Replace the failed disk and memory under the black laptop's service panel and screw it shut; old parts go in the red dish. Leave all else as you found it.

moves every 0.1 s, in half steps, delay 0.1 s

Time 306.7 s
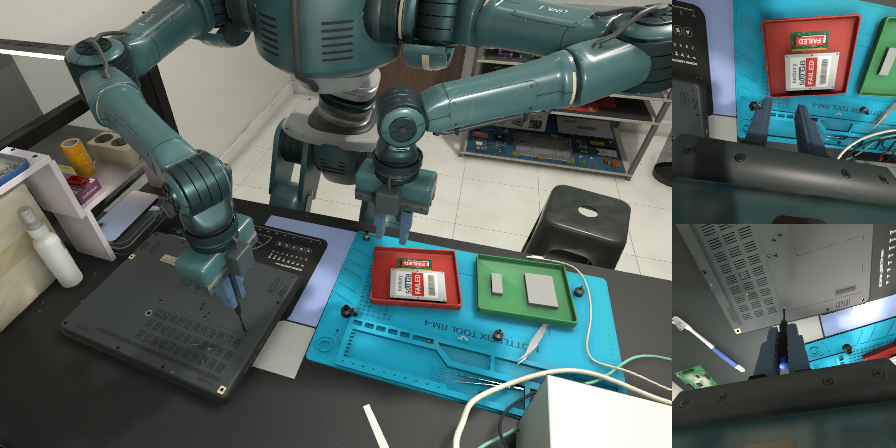C543 R458630348500600500548500588010e410565405 L520624374502600502593499462028e591552379

R500490500500458497500
R500494500500408497500
R500500500499384499500
R500500500499380499500
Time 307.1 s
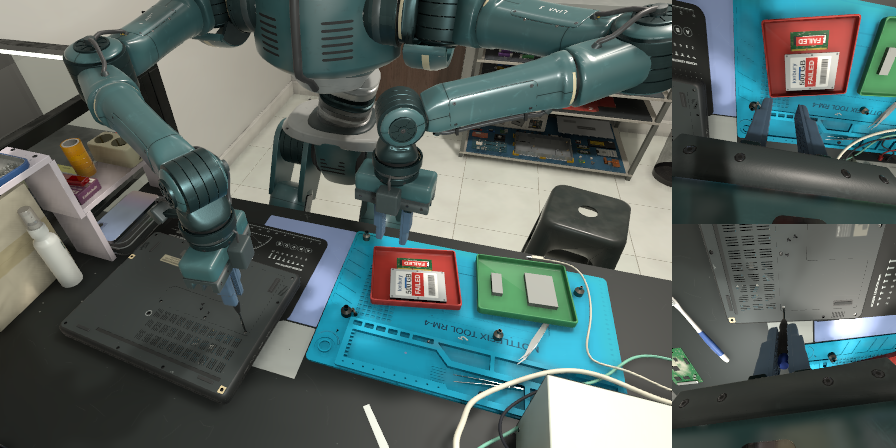C543 R458628348501600501498499600010e410564405 L520624374502600502593499462028e591552379

R500500500499380499500
R500500500499380499500
R500500500499380499500
R500500500499380499500
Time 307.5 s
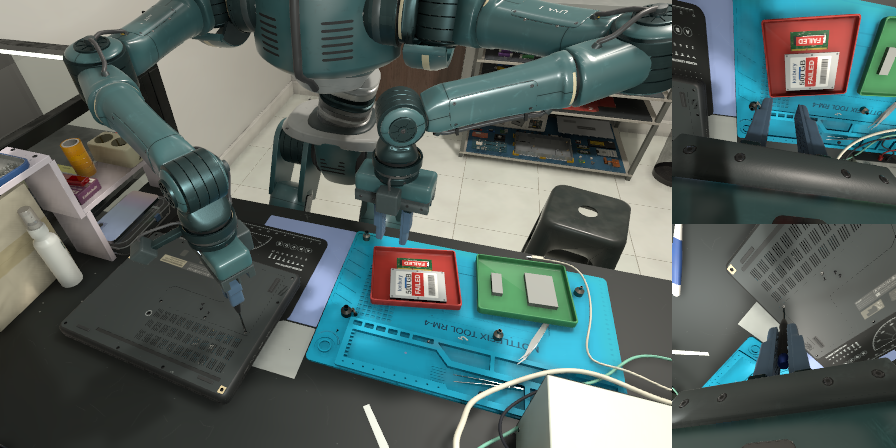C543 R458628348501600501429500571010e410564405 L520624374502600502593499462028e591552379

R500500500499378499500
R500500500499380499500
R500500500499380499500
R500500500499380499500
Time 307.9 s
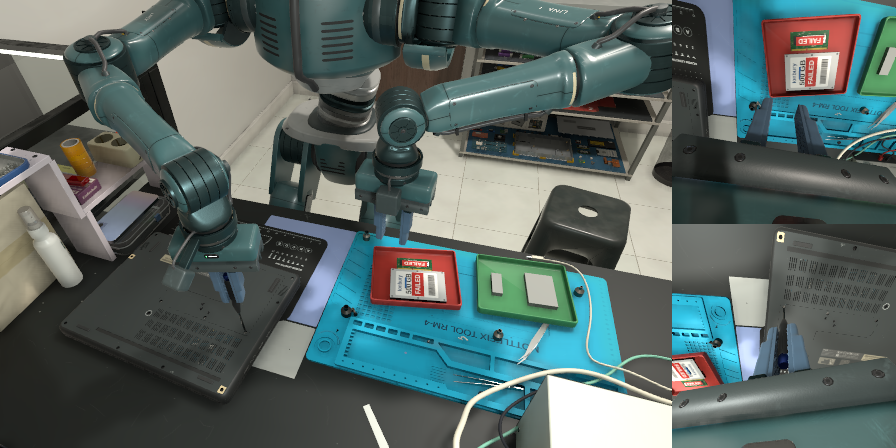C543 R458628348500600501400501490010e410564405 L520624374502600502593499462028e591552379

R500500500499378499500
R500500500499378499500
R500500500499380499500
R499500499499380499500
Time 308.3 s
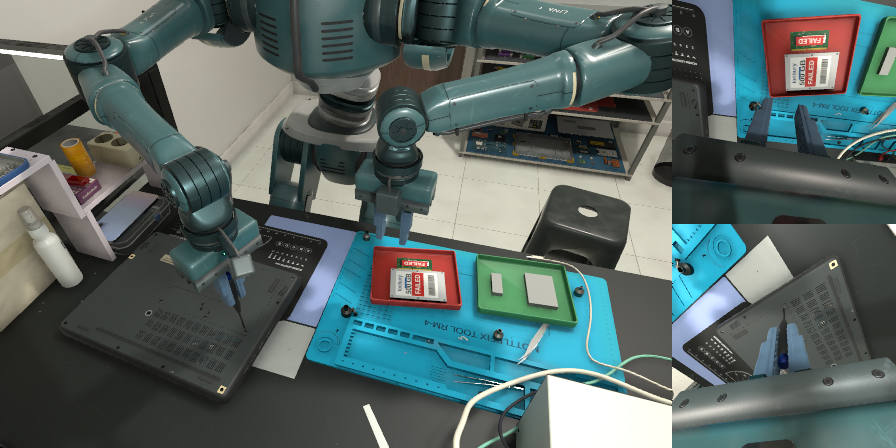C543 R458628348500600501454501411010e410564405 L520624374502600502593499462028e591552379

R499500499499380499500
R500500500499380499500
R500500500500378500500
R500500500500380500500
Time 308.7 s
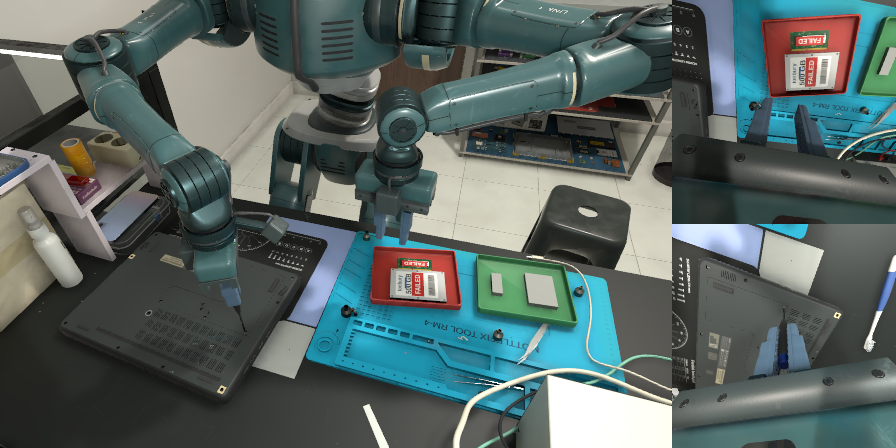C543 R458628348500600500540500409010e410564405 L520624374502600502593499462028e591552378

R500500500500380497500
R500500500500378497500
R500500500499380499500
R500500500499380499500
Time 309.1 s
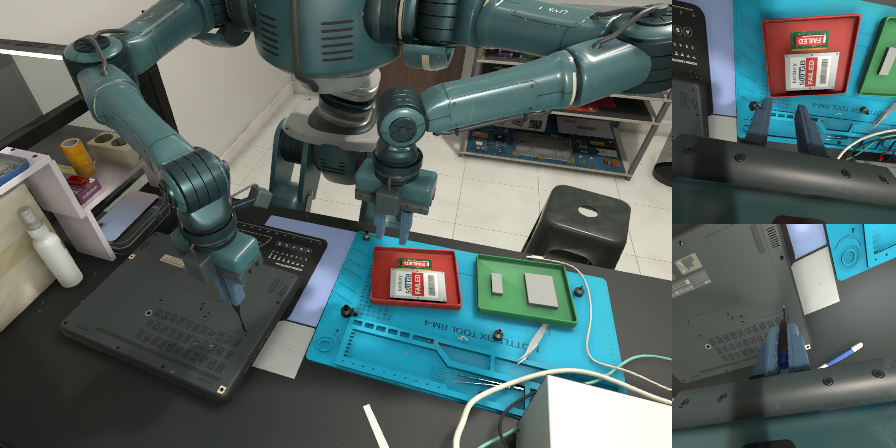C543 R458628348501600501593500463010e410564405 L520624374502600502593499462028e591552379

R500500500499380499500
R500500500500388500500
R500500500500428500500
R500500500500472500500
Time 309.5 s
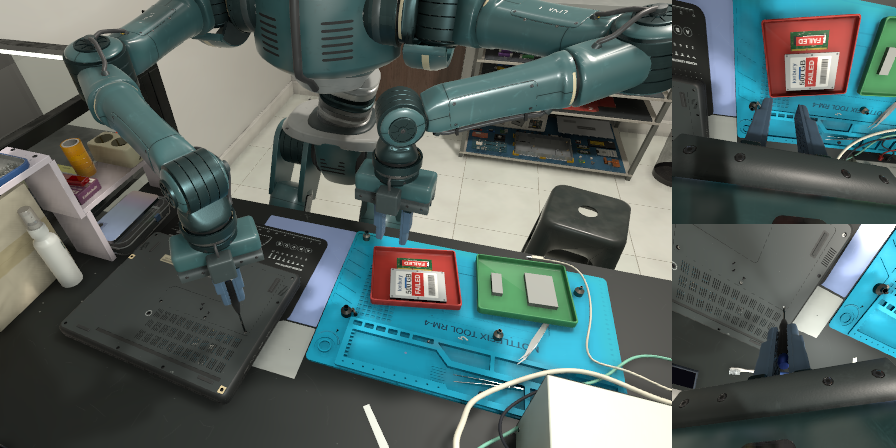C543 R458628348500600501590499543010e410564405 L520624374502600502593499462028e591552378

hold
hold
R500508500
R500514500500508500500
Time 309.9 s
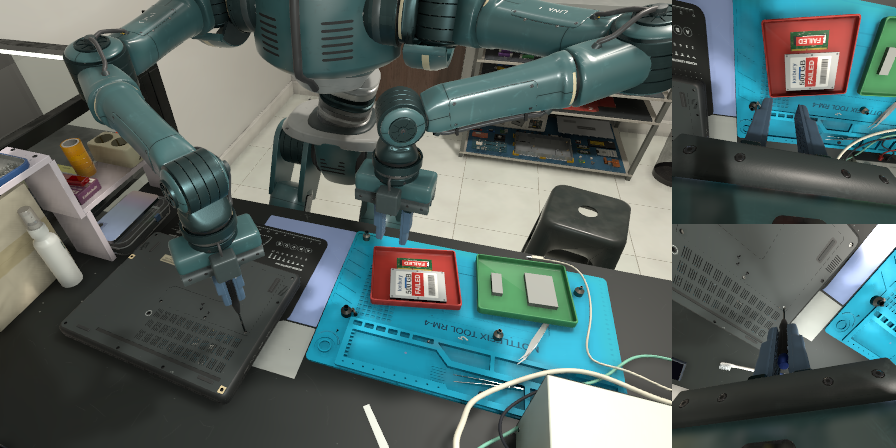C543 R458628348500600501588499547010e410564405 L520624374502600502593499462028e591552379

R500512500500550500500
R500506500500594500500
R500506500501616501500
R500506500501620501500
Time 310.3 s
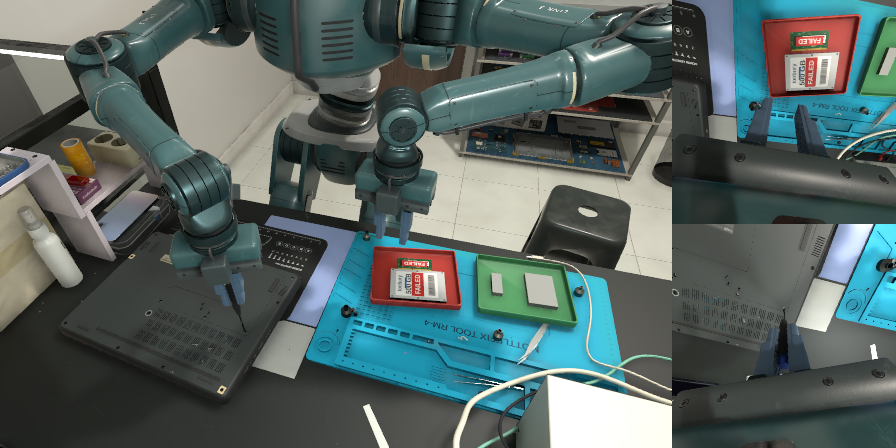C543 R458630348500600501600499504010e410564405 L520624374502600502593499462028e591552379

R500506500501622501500
R500506500500622500500
R500506500500622500500
R501506501501622501500
